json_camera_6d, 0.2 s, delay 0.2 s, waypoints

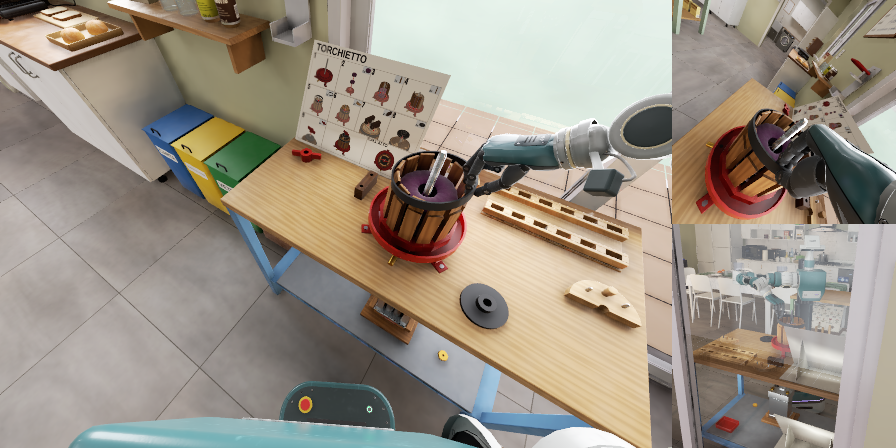R 264 -66 487, -11 50 86, -77 -59 24, 0, tips 13 40 124, 21 53 126, 5 54 126, -10 43 56, -22 42 51. Base. Camera 573, 0 -58 -81
{"arm": {"position": [0.264, -0.066, 0.487], "rotation": [-0.628, 0.636, -0.449, -0.771, -0.589, 0.244], "gripper": 0.000, "thumb": [0.013, 0.040, 0.124], "index": [0.021, 0.053, 0.126], "middle": [0.005, 0.054, 0.126], "ring": [-0.010, 0.043, 0.056], "little": [-0.022, 0.042, 0.051]}, "base": [0.000, 0.000, 0.000]}

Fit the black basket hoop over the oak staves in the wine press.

{"arm": {"position": [0.264, -0.065, 0.487], "rotation": [-0.628, 0.636, -0.449, -0.771, -0.589, 0.245], "gripper": 0.000, "thumb": [0.013, 0.039, 0.124], "index": [0.020, 0.055, 0.126], "middle": [0.005, 0.056, 0.126], "ring": [-0.011, 0.043, 0.056], "little": [-0.022, 0.042, 0.051]}, "base": [0.000, 0.000, 0.000]}
